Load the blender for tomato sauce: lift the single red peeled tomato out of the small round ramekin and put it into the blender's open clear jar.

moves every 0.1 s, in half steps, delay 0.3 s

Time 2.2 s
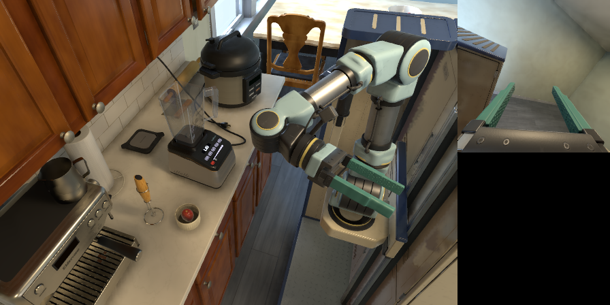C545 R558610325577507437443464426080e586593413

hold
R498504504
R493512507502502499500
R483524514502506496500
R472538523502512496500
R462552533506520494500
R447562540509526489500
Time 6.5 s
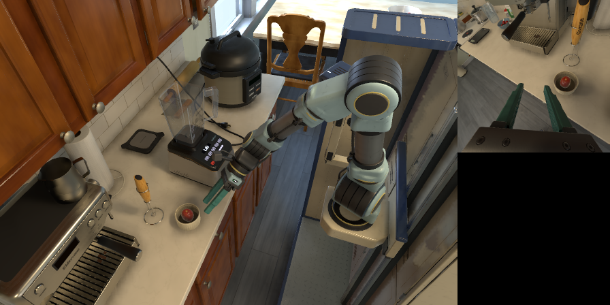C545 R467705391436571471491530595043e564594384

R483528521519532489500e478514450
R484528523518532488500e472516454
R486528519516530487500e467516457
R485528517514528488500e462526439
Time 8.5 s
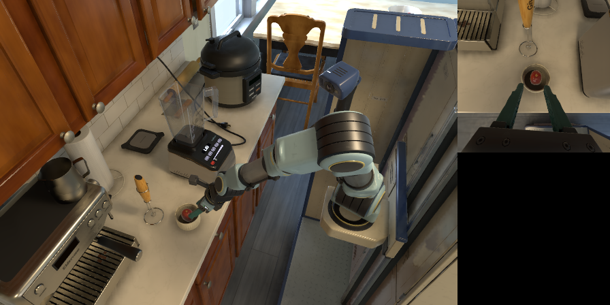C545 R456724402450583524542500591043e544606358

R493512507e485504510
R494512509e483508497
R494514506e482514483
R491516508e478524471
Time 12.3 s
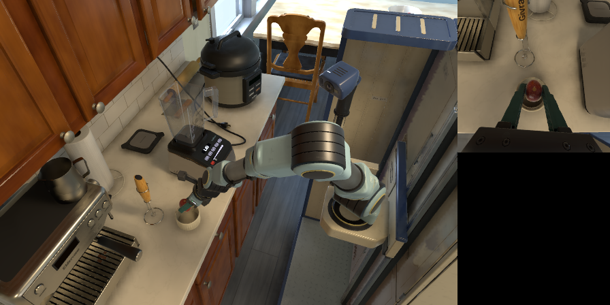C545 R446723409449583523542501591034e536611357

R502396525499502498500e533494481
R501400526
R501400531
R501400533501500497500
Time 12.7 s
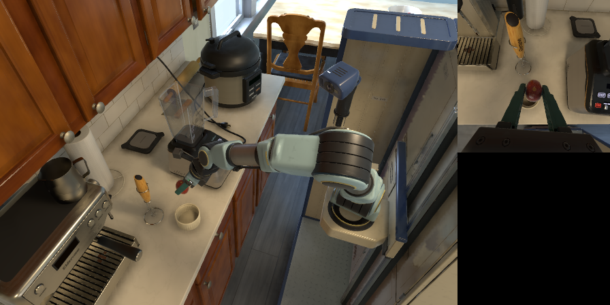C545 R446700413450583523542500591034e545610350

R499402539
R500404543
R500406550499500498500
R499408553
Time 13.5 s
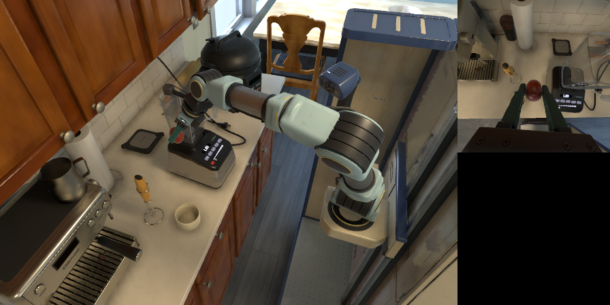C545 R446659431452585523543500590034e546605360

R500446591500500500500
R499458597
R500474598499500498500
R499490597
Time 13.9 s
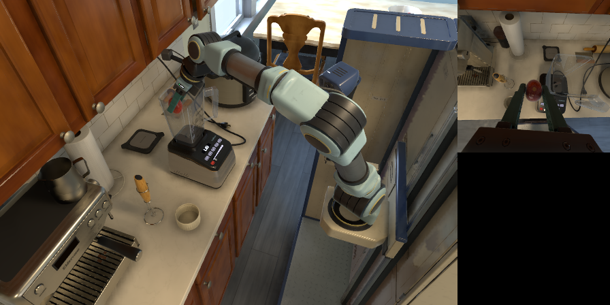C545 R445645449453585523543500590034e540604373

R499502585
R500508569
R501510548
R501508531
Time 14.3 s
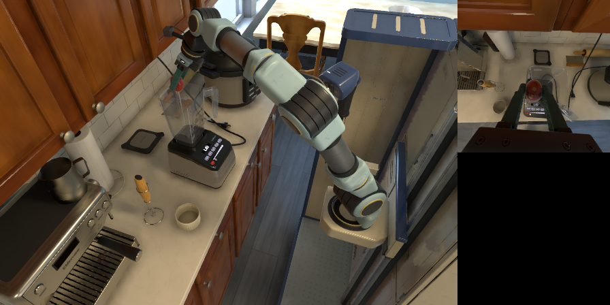C545 R445642470454586522543500590034e530607388

R500502514503500501500
hold
hold
hold
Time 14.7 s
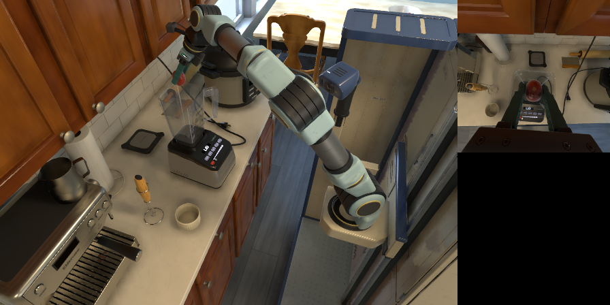C545 R445644477454586522543500590034e528609393

hold
hold
hold
R501498497
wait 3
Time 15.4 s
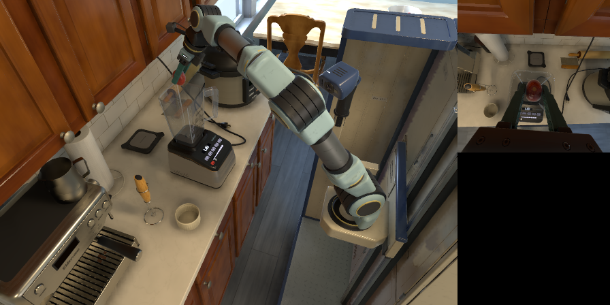C545 R445644477454586523543499590034e528608393

R501504502499500498500
R498510501498500497500
R496526501496500493500
R494542502493500490500
R493556504493500486500
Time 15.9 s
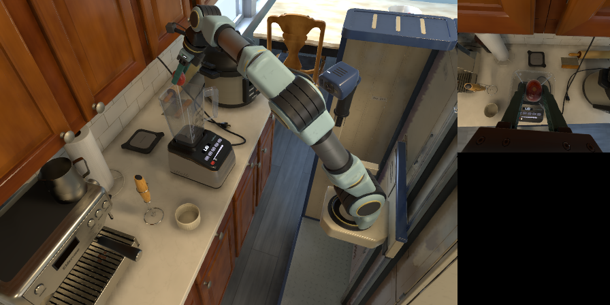C545 R445645477455586522543500590034e527609393

R494566502491500479500
R497570499489500476500
R500570500488500474500
R502572499488498474500
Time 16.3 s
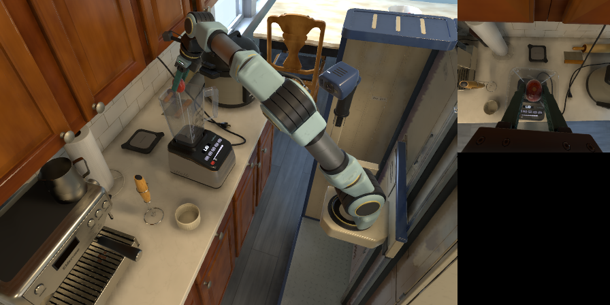C545 R443655478463591518543500590034e520614397

R502576499487498477500
R502572499492500484500e464538512
R502566499496500491500
R501558497
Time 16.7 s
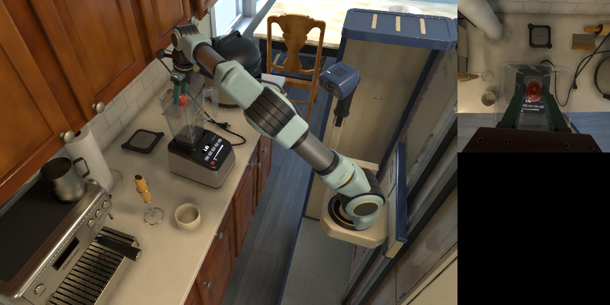C545 R443672477481598509543500590034e511624403

R500548500
R500542500
R501536502500500500500
R502526499
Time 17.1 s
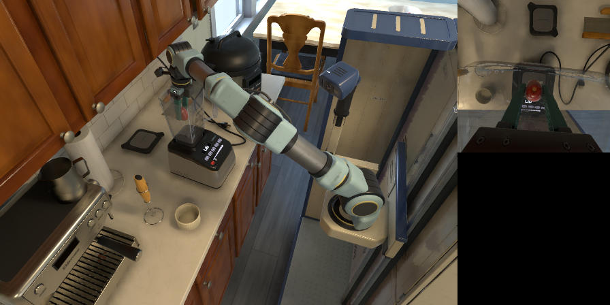C545 R443686477487599506543500590034e507628402

R502516499
R502506499
hold
hold
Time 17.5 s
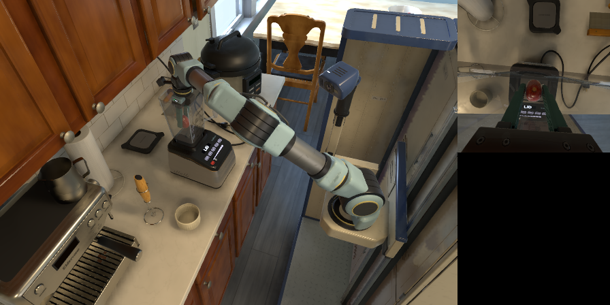C545 R443694477487599506543500590034e505629401

R500498500500500500512
hold
R503498501
hold
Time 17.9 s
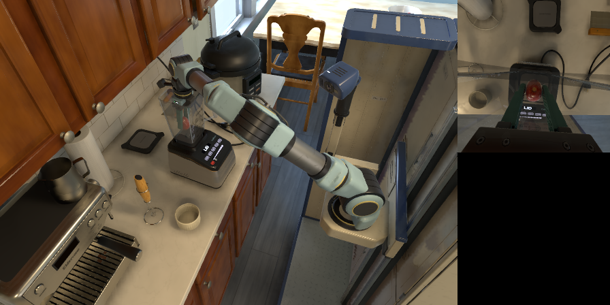C545 R443694477487599506543500590035e505629401

R502496499
R500488500
R501476502
R503456501
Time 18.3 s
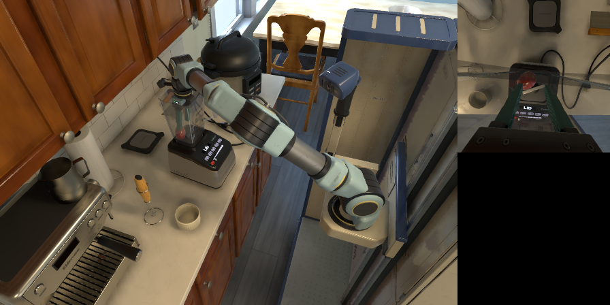C545 R443694477487599506543500590046e505629401

R502436499
R503414501502500506500
R501402502506500513500
R501396502510500522500e539458479
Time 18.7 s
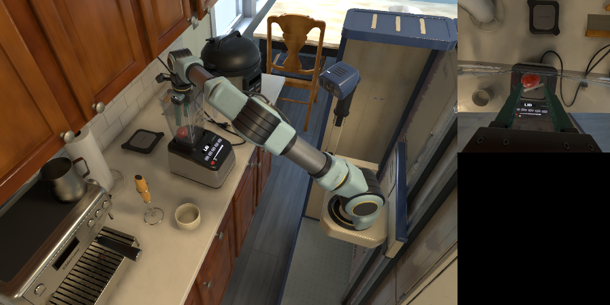C545 R443685477487599506543500591046e507627403

R502400499514500532534e548448463
R508404497516500535500
R516404494515502533500
R534408487513502527500
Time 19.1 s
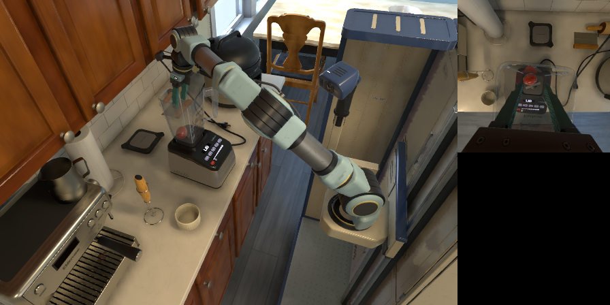C545 R443664477472595513542500591050e516618399

R550420478511500519500
R555442475506500513500
R554466476
R540484481
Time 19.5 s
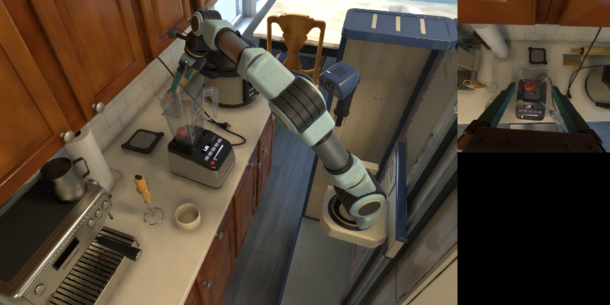C545 R449644474453585522543500590080e533605389

R526492488
R514496496
hold
hold
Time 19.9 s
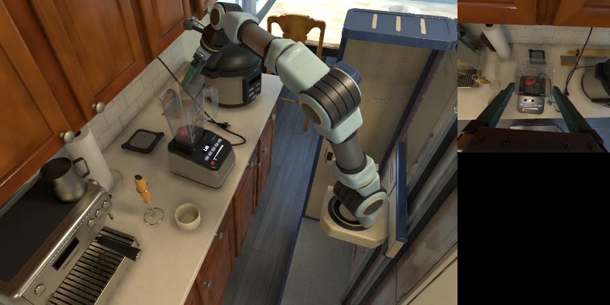C545 R458639470451584523543500590080e544600385

hold
hold
hold
hold
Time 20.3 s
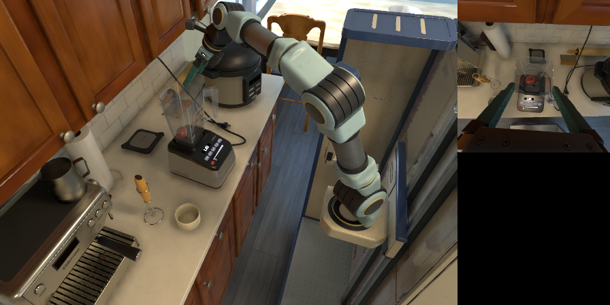C545 R459639470451584523543500590080e544600385

hold
hold
hold
hold
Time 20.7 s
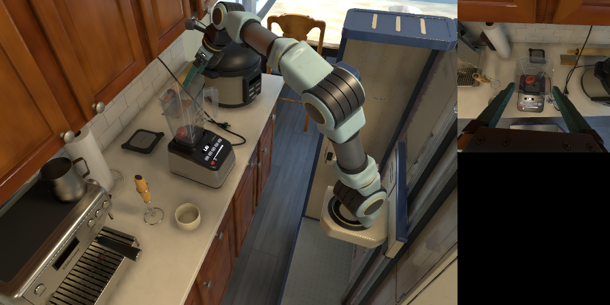C545 R459639470451584523543500590080e544600385

hold
hold
hold
hold
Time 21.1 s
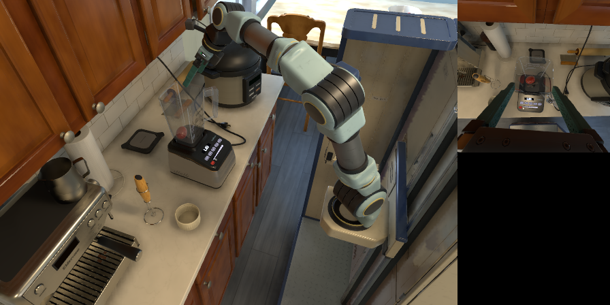C545 R459639470451584523543500590080e544600385

done
